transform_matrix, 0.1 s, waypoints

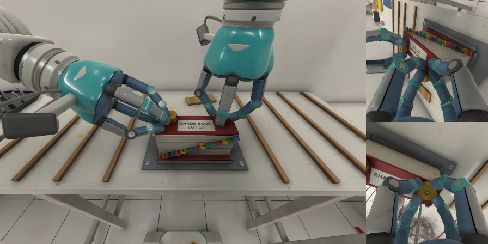R 332 -71 95, 0 0 -100, -35 -94 0, 22, tips 0 -17 122, 17 0 122, 0 18 122, -18 0 123. L 311 38 97, 1 -83 -56, -83 31 -47, 8, tips 0 11 123, 11 0 123, 0 -11 123, -11 0 123. Base. Head 0 43. Camera 158 0 234, 73 0 -68, 0 -100 0
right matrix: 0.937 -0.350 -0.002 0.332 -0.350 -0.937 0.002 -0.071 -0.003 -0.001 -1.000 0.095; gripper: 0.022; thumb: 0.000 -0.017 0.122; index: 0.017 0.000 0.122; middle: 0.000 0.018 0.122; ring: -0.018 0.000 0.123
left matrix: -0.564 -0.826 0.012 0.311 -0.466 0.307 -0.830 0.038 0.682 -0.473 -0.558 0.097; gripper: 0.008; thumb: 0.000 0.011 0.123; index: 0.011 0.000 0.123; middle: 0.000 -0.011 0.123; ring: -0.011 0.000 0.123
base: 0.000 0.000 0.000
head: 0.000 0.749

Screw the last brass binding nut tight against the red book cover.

right matrix: 0.664 -0.747 -0.002 0.334 -0.747 -0.664 0.002 -0.072 -0.003 0.000 -1.000 0.095; gripper: 0.007; thumb: 0.000 -0.011 0.119; index: 0.005 0.000 0.116; middle: 0.000 0.005 0.116; ring: -0.002 0.000 0.115
left matrix: -0.547 -0.837 0.000 0.310 -0.485 0.316 -0.816 0.040 0.682 -0.447 -0.579 0.090; gripper: 0.000; middle: 0.000 -0.002 0.118; ring: -0.016 0.000 0.125
base: 0.001 0.000 0.000
head: 0.013 0.748
